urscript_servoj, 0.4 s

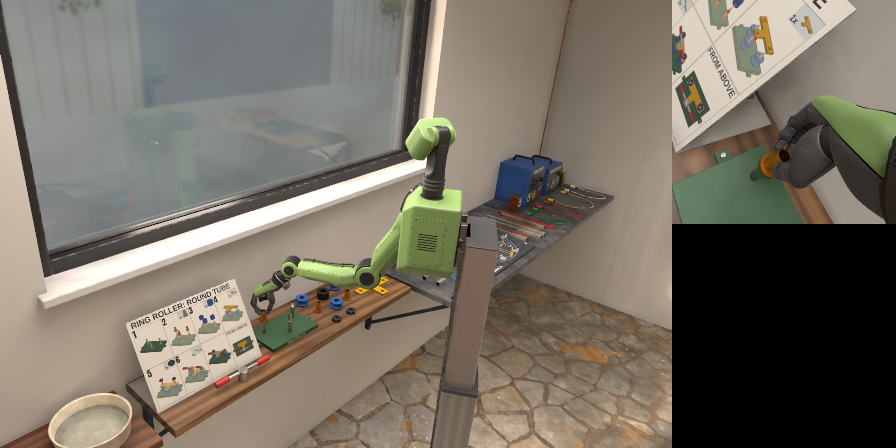R joints 25 -4 68 -57 -6, 627 -112 115, -1 0 -100, 99 11 -1, 14, tips 14 34 123, 24 62 125, 7 63 124, -10 43 56. Torso joints 926. Base. Camera 9 1526 1243, 19 -90 -40, -97 -23 5
servoj([0.4408, -0.0667, 1.1829, -0.9896, -0.1016])
rq_move(218)
set_thumb([0.014, 0.034, 0.123])
set_index([0.024, 0.062, 0.125])
set_middle([0.007, 0.063, 0.124])
set_ring([-0.010, 0.043, 0.056])
set_torso([0.926])
set_base([0.000, 0.000, 0.0000])

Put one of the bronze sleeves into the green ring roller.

servoj([0.4539, -0.0620, 1.0566, -0.8763, -0.0995])
rq_move(255)
set_thumb([0.017, 0.058, 0.113])
set_index([0.021, 0.049, 0.120])
set_middle([0.005, 0.050, 0.118])
set_ring([-0.010, 0.044, 0.056])
set_base([0.000, 0.000, -0.0001])
